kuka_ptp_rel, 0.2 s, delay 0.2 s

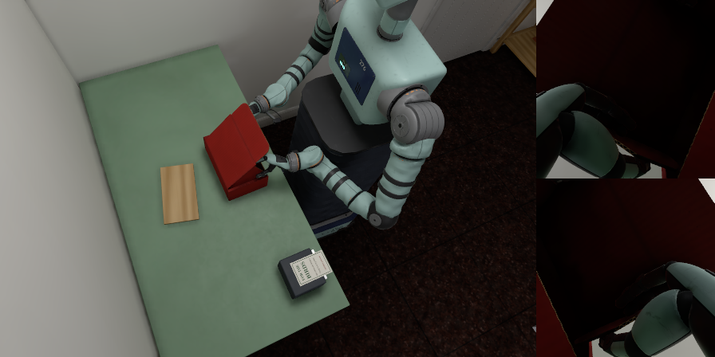R joints -11 20 -34 111 -77 -22 79, 403 -113 124, 83 3 -56, 50 41 76, 29, tips 13 18 104, 18 60 105, 4 60 105. L joints 13 33 -67 111 -51 -73 96, 390 80 125, 82 7 -56, -55 37 -75, 30, tips 10 -18 104, 18 -60 105, 4 -62 106. Torso joints 369. Base. Camera 607 571 1225, -21 -37 -91, -93 36 7

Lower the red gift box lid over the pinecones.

R: GRIP(27.5)
L: PTP_REL {A1 2.84, A2 3.56, A3 -1.67, A4 3.21, A5 5.56, A6 2.68, A7 -8.39}
L: GRIP(39.2)
L: SET_thumb({thumb_x 0.6, thumb_y 1.4, thumb_z 0.0})
L: SET_middle({middle_x 0.0, middle_y -1.6, middle_z 0.3})
